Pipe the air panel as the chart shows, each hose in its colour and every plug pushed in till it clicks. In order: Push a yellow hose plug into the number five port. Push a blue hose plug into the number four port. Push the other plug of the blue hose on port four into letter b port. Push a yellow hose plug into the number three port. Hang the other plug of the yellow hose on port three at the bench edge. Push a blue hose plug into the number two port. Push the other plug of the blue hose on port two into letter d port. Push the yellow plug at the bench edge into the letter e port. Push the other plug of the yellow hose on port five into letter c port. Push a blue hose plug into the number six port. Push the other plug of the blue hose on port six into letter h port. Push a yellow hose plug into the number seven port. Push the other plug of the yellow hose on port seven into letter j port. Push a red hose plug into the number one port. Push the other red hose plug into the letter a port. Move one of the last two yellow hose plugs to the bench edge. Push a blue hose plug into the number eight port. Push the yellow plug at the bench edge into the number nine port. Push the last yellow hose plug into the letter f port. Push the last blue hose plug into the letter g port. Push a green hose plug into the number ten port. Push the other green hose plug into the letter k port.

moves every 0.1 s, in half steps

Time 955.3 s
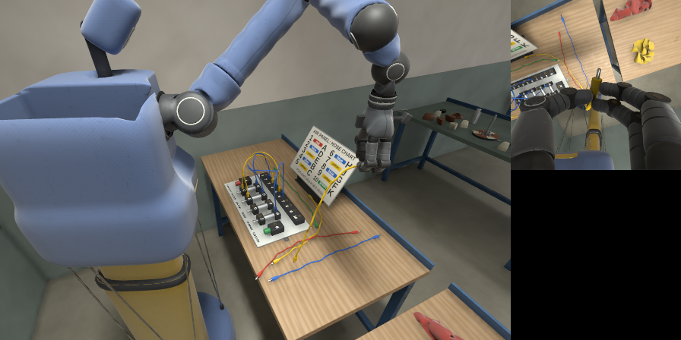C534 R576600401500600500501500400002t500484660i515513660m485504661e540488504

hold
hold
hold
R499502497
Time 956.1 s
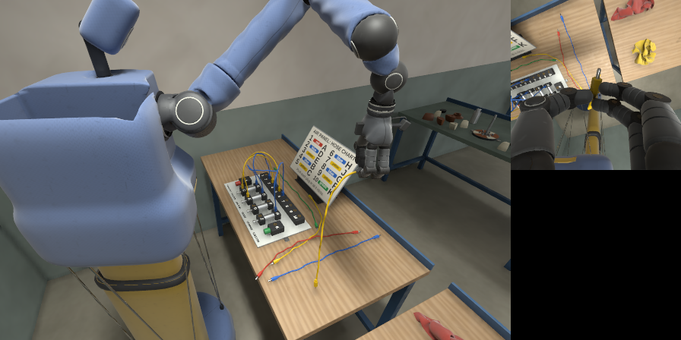C534 R577605402500600500502500400002t500484660i515513660m485504661e543491503

R540588514500490500500t500507496i500496498m500495496e545550495
R554596520500486500500i500495498m500494496e547554496
R565598525501482498500t500508495i500494498m500493495e544552492
R571592527499482497500t500509494i500493497e538548492
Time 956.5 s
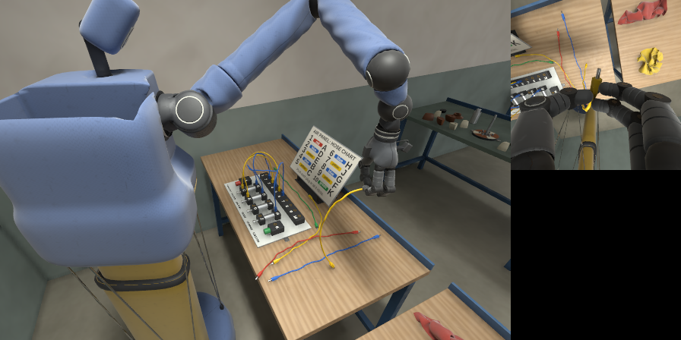C534 R588627406499600500512500401002t500484660i515513660m485503661e551501502

R576586532499480497500t500510494m500492495e536548491
R579582533501480498500i500492497e537546489
R583580535501480498500e537546485
R583578535501482498500m500492495e537548483
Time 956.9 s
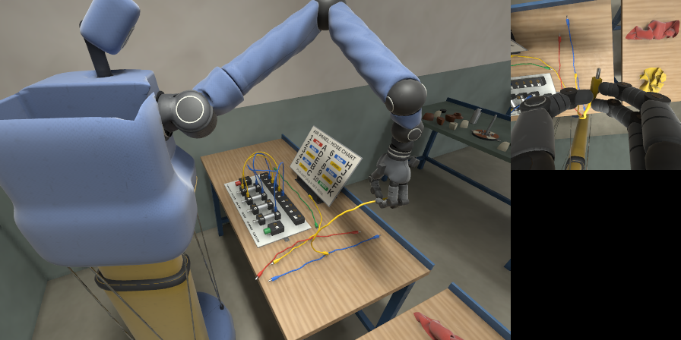C534 R605645413499600500525500403002t500484660i515513660m485503661e558510500

R587578536500482496500t500511494
R587578536500484496500
R587578536501486498500
R587576536501488498500
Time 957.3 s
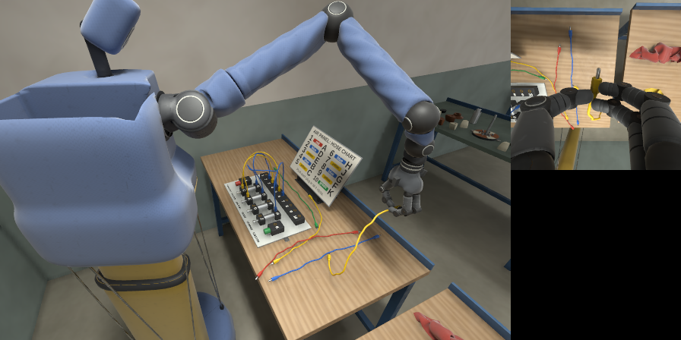C534 R623662421499600500536501407001t500484660i515513660m485503661e565519497

R587580536
R586582534
R583584535e542570461
R581586534
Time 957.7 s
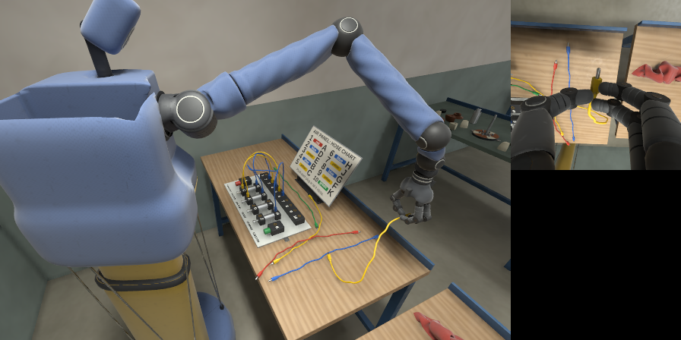C534 R641680429498600500539501408001t500484660i515513660m485503661e572530490

R579588533
R578590532
R574592531
R572594530
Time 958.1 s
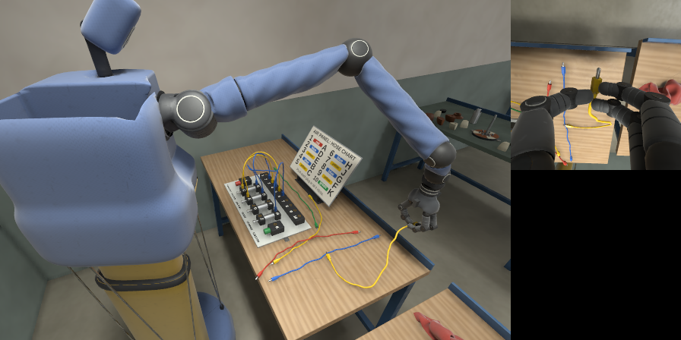C534 R658700436498600500539501408001t500485660i515513660m485503661e580544480

R571596527
R571596527
R570598529
R568594528
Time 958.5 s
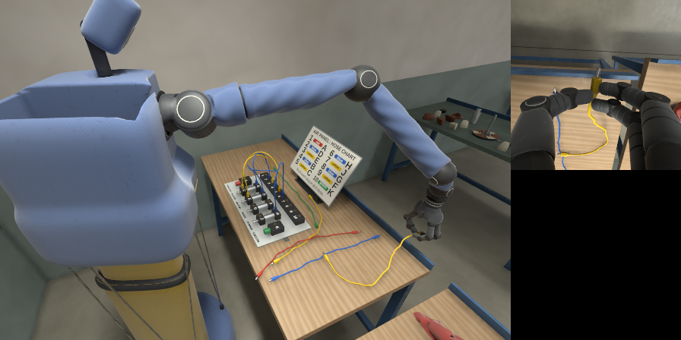C534 R673720443498600500539501408001t500485660i515513660m485503661e585563468

R561580525
R552562522
R539540516
R526524511499498497500
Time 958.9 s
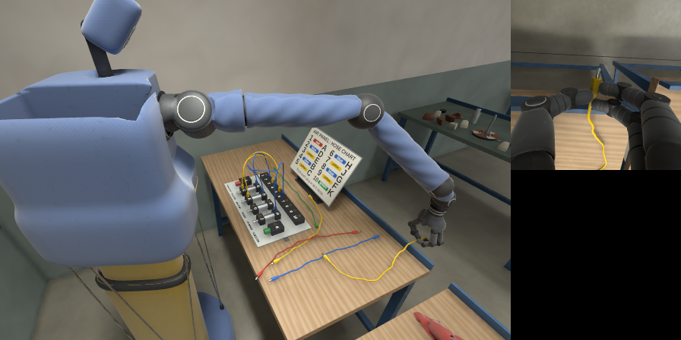C534 R685735447499600500539501408001t500485660i515513660m485503661e587581456

R512508507
hold
R498494499t500509494i500493497m500493495
Rt500507496i500495498m500495497
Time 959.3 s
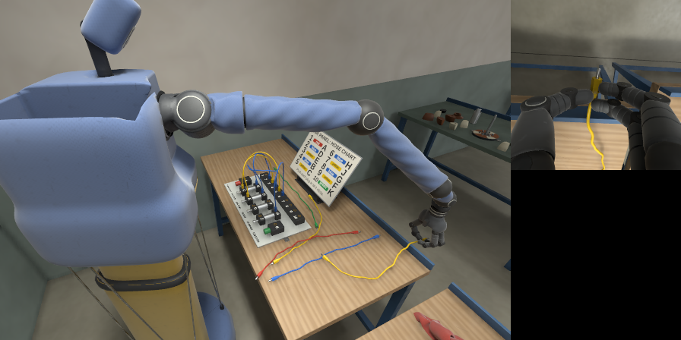C534 R687737448499600500540500408001t500485660i515513660m485503661e587584454

R497494497501500498500t500505496i500496498m500496497
Rt500501497i500500499m500503498
Rt500494500i500507500m500514499
Rt500489500i500512500m500521500
